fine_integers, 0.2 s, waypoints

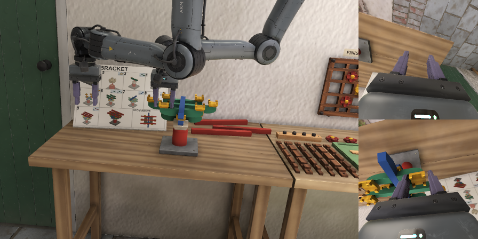R 269 146 201, 17 -12 -98, 57 82 0, 49. L 348 406 212, 0 0 -100, 50 87 0, 49. Base. Camera -670 707 508, 79 -53 -32, -54 -84 7
26904,14551,20068,8828,28034,-913,4854,34755,40639,21162,8048,30343,62,4854,0,0,0

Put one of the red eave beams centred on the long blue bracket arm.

26887,14451,21118,8822,28040,-916,4854,34755,40635,21164,8048,30343,60,4854,3,8,1
